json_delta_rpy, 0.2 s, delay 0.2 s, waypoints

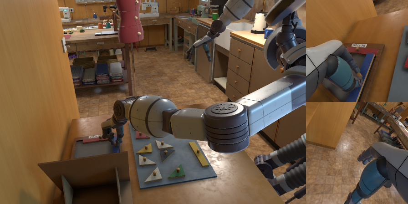R 560 -546 224, 0 0 -100, 100 0 0, 119, tips 21 -14 152, 30 130 154, 6 130 155. L 878 301 57, 1 -1 -100, -94 33 -1, 3, tips 22 -40 153, 25 -72 155, 8 -55 89. Base. Camera 433 1197 738, 24 -87 -44, -97 -25 -4

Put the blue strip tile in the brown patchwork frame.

{"right": {"thumb": {"thumb_x": -0.1, "thumb_y": 0.1, "thumb_z": 0.0}, "index": {"index_x": 0.0, "index_y": -0.1, "index_z": 0.0}}, "left": {"position": {"x": 0.2, "y": 1.0, "z": -6.0}, "grip": 0.00, "thumb": {"thumb_x": 0.4, "thumb_y": -2.2, "thumb_z": -0.6}, "index": {"index_x": 0.4, "index_y": 2.6, "index_z": -0.7}, "middle": {"middle_x": 0.0, "middle_y": 0.0, "middle_z": -0.1}}, "base": {"forward": 0.1, "left": 0.5, "turn_left": 0.0}}
